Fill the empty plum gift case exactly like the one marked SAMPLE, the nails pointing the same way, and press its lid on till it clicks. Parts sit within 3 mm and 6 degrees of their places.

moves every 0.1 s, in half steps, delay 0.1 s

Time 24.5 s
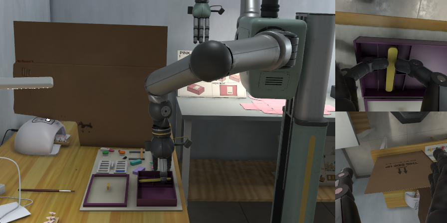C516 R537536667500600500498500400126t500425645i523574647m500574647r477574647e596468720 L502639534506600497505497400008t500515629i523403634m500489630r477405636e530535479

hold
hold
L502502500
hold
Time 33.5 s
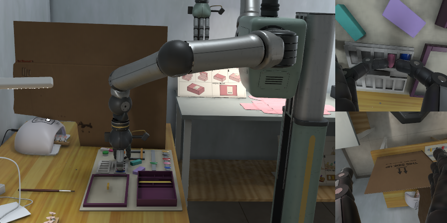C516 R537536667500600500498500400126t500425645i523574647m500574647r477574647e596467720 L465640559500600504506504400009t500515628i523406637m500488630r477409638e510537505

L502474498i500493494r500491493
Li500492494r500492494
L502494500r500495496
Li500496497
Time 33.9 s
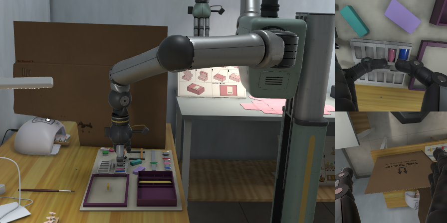C516 R537536667500600500498500400126t500425645i523574647m500574647r477574647e596468720 L465636558501600504506504400011t500515629i523401633m500487630r477399631e509534505

Li500497497r500499499
hold
hold
Li500496497
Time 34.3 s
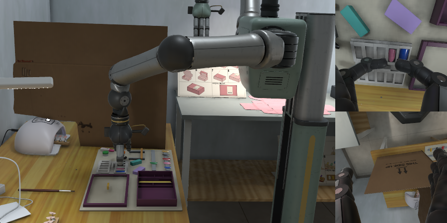C516 R537536667500600500498500400126t500425645i523574647m500574647r477574647e596468720 L465636559501600504506504400011t500515629i523400632m500487630r477398630e509534505

L502498500
Li500497497
hold
hold
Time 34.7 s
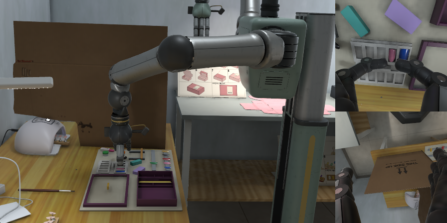C516 R537536667500600500498500400126t500425645i523574647m500574647r477574647e596468720 L465636559501600504506504400011t500515629i523397629m500487630r477398629e509534505

L513498505t500501500m500499500
L528498512
L547498521500500502500
L560498526
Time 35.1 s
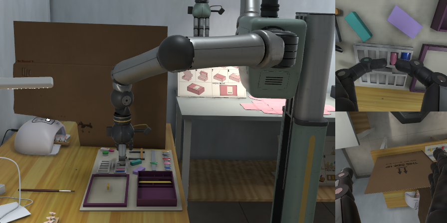C516 R537536667500600500498500400126t500425645i523574647m500574647r477574647e596468720 L469636561501600504506504400012t500516629i523397629m500486630r477398629e510534504

L569498530500500502500
L574500533
L571500532e500500502
L565498529502502500500
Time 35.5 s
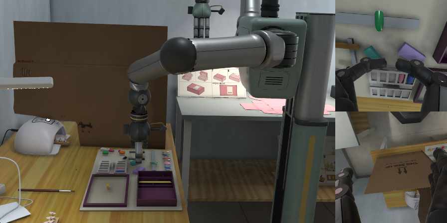C516 R537536667500600500498500400126t500425645i523574647m500574647r477574647e596467720 L484636568499600504506504400012t500516629i523397629m500486630r477398629e511535503

L550498524
L536500514500500500500
L519498508
hold
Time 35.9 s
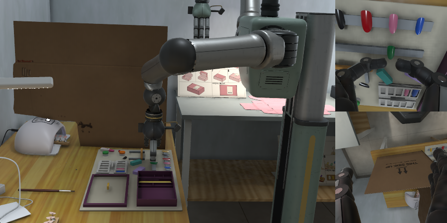C516 R537536667500600500498500400126t500425645i523574647m500574647r477574647e596467720 L493636572499600504505505400012t500516629i523397629m500486630r477398629e510536504

hold
hold
L500508498
L500518500498500500500
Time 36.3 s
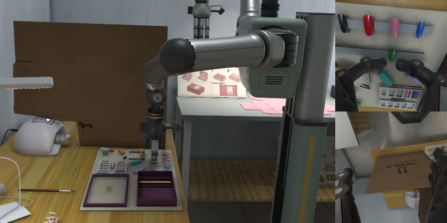C516 R537536667500600500498500400126t500425645i523574647m500574647r477574647e596467720 L493636573499600505506505400012t500516629i523397629m500486630r477398629e510536504

L500522500
L502520500
L502516498
L502510498
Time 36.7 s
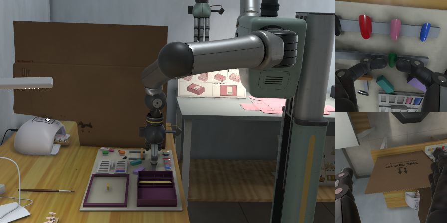C516 R537536667500600500498500400126t500425645i523574647m500574647r477574647e596467720 L493641573499600504506504400012t500516629i523397629m500486630r477398629e510539505

L502504498
Lt500501501
Lt500499501m500501500
Lt500496501m500505500
hold
Lt500496501m500505500
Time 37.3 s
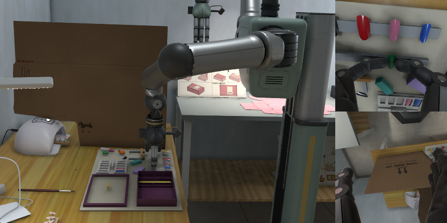C516 R537536667500600500498500400126t500425645i523574647m500574647r477574647e596467720 L493641573499600503506503400008t500514628i523397629m500488630r477398629e510539505

Lt500501501m500501500
Lt500500499i500503503m500503498r500503502
Li500506505r500506505
Lt500499499m500503498r500506505
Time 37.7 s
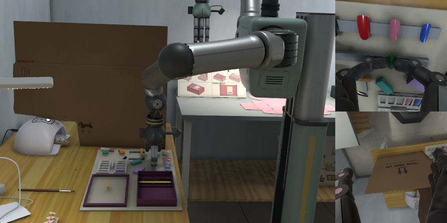C516 R537536667500600500498500400126t500425645i523574647m500574647r477574647e596467720 L493641573499600504506504400006t500513628i523398630m500489630r477399631e510539505

L502502498i500505504m500503499r500505504
Li500506504r500506504
hold
L502500498t500499500i500505503r500504503
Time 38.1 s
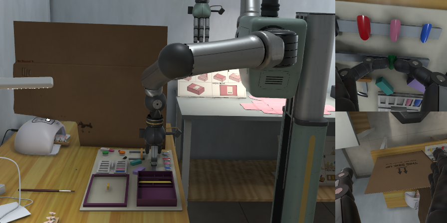C516 R537536667500600500498500400126t500425645i523574647m500574647r477574647e596467720 L493641573499600504506504400006t500513628i523406636m500489630r477406636e510539505

L502494498
L502486498
L502478498
L500476498
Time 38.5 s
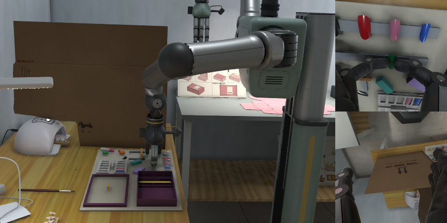C516 R537536667500600500498500400126t500425645i523574647m500574647r477574647e596467720 L493640573499600504505504400006t500514628i523409637m500490630r477409638e510538505

L489482495
L475488492
L456490486
L442492483
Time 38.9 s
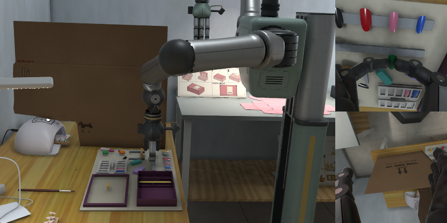C516 R537536667500600500498500400126t500425645i523574647m500574647r477574647e596467720 L489636571499600504505504400006t500514628i523409637m500490630r477409638e510536504

L433496479e496490507
L431498478e493490513
L431500478e493496515
L439502480e492502517
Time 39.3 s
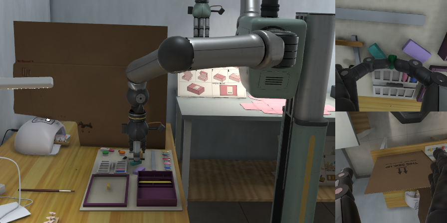C516 R537536667500600500498500400126t500425645i523574647m500574647r477574647e596468720 L474636567499600504505504400006t500514628i523409637m500490630r477409638e509535506

L453502483e495498515
L468502489502498502500
L485500495
L496498499500500502500
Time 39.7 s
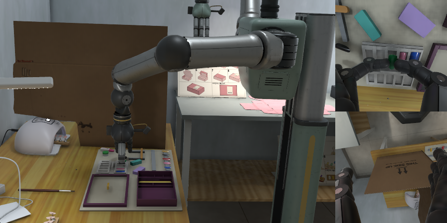C516 R537536667500600500498500400126t500425645i523574647m500574647r477574647e596468720 L465637564499600504506504400006t500514628i523409637m500490630r477409638e508534508

L502498500
hold
Lt500498500
L502506500
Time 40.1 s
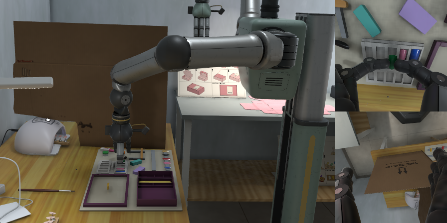C516 R537536667500600500498500400126t500425645i523574647m500574647r477574647e596468720 L465636564499600504506504400005t500514628i523409637m500490630r477409638e508534508

L502512500502500498500
L502516500t500498499
L502516500
L502512500
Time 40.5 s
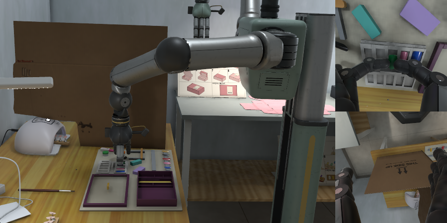C516 R537536667500600500498500400126t500425645i523574647m500574647r477574647e596468720 L465639564499600505506505400005t500513629i523409637m500490630r477409638e508537509

L500506498
hold
L502500498
hold
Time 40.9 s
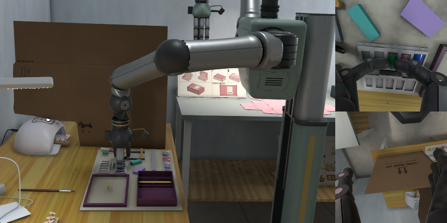C516 R537536667500600500498500400126t500425645i523574647m500574647r477574647e596468720 L465641564499600505506505400005t500513628i523409637m500490630r477409638e508537509

hold
L502498500
Lt500499500m500501500
Lt500501500m500499500
hold
Lt500502500m500498500
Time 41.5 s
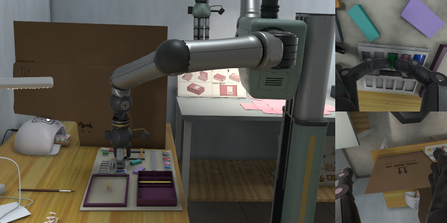C516 R537536667500600500498500400126t500425645i523574647m500574647r477574647e596468720 L465641564499600505506505400005t500513628i523409637m500490630r477409638e508537509

Lt500502500
Lt500502500m500498500
Li500499500m500498500r500499500
hold
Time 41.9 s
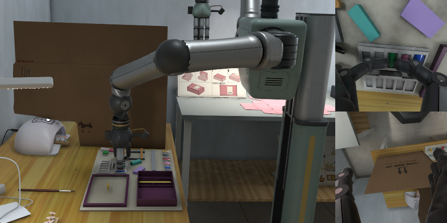C516 R537536667500600500498500400126t500425645i523574647m500574647r477574647e596468720 L465641564499600505506505400009t500515628i523409637m500488630r477409638e508537509

L502490498
L502482498r500500499
L500476500i500496497r500496497
L502476500i500493494r500495496
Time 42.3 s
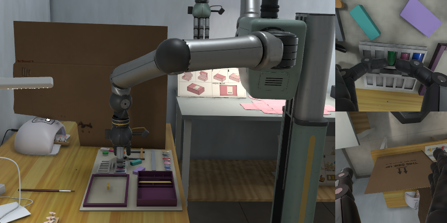C516 R537536667500600500498500400126t500425645i523574647m500574647r477574647e596468720 L465639564499600505506505400010t500515628i523408637m500487631r477409638e508536508

L502482500i500492494
Li500493495
Lr500496497
hold
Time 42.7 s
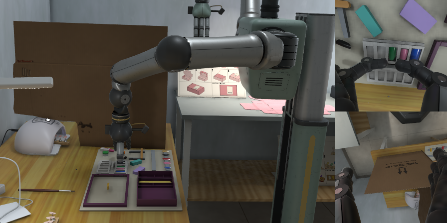C516 R537536667500600500498500400126t500425645i523574647m500574647r477574647e596468720 L465636564499600505506505400011t500515628i523398630m500487631r477406636e508535508

L502498500500502500500t500502501i500499499m500498500r500496497
L502498509500512500500t500505501i500498498m500494500r500496496
L499498520500528500500t500506500m500494500r500496496
L498498536502546500500
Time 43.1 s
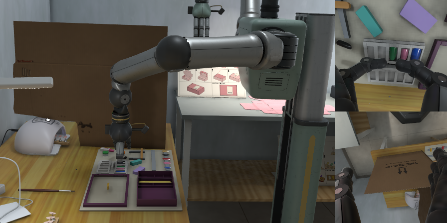C516 R537536667500600500498500400126t500425645i523574647m500574647r477574647e596468720 L465636565500600505499505400016t500517629i523399631m500484631r477402633e507534510

L499496549502560498500t500503500i500497497r500493494
L499496557502568498500e478482559
L498496561502574500500
L496496563502576500500r500498498
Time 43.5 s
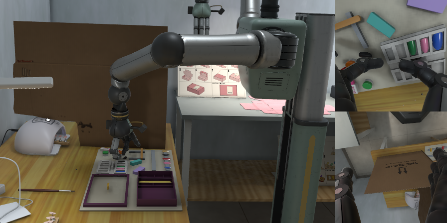C516 R537536667500600500498500400126t500425645i523574647m500574647r477574647e596468720 L464635576503600506455506411022t500521629i523399631m500481631r477398630e503531522

L498496561502576498500
L499496557502570498500
L498496553502566498500
L499496541502552498500
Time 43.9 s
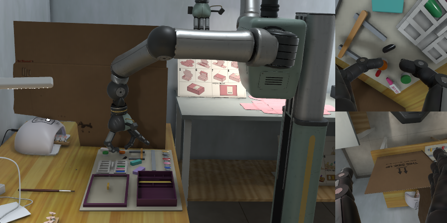C516 R537536667500600500498500400126t500425645i523574647m500574647r477574647e596468720 L463635590506600504415508448023t500522629i523399631m500481631r477397629e500529537

L500496527502536500500
L501498513500518500500
hold
hold
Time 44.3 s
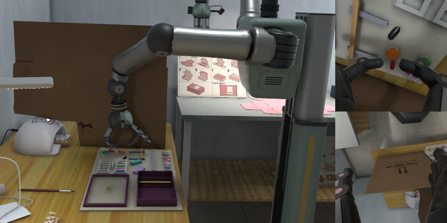C516 R537536667500600500498500400126t500425645i523574647m500574647r477574647e596468720 L462635595508600503405508469023t500522629i523399631m500481631r477397629e500528542

hold
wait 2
L503500497
hold
hold
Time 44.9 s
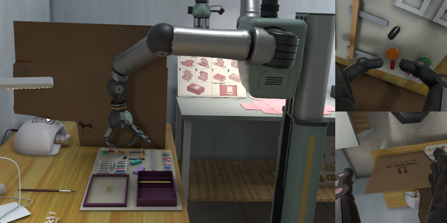C516 R537536667500600500498500400126t500425645i523574647m500574647r477574647e596468720 L463635595508600503405508469023t500522629i523399631m500481631r477397629e500528542

hold
L502506498
L502516498502500500500
L500520498
L500518498
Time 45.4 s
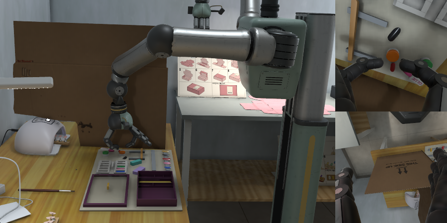C516 R537536667500600500498500400126t500425645i523574647m500574647r477574647e596468720 L463637595508600504405509469023t500522629i523399631m500481631r477397629e500530542

L502514498
L502508498
hold
L502500498
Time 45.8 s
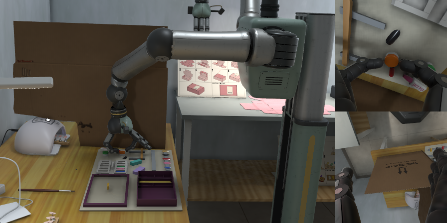C516 R537536667500600500498500400126t500425645i523574647m500574647r477574647e596468720 L463640595508600504405509469023t500522629i523399631m500481631r477397629e500532542

Lt500498500i500498498m500502500
Lt500495500m500505500
Lt500495500
Lt500496500m500505500
Lt500501499m500501499
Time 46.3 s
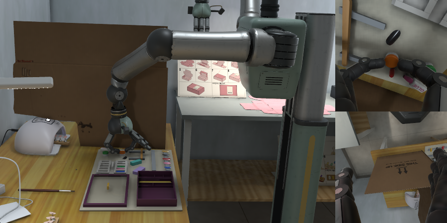C516 R537536667500600500498500400126t500425645i523574647m500574647r477574647e596468720 L463640595508600504405509469017t500518629i523400631m500484631r477397629e500532542

Lt500500499i500500499m500504498r500504503
Li500501501r500506505
Lt500498499i500502502r500506505
Li500501501r500505504
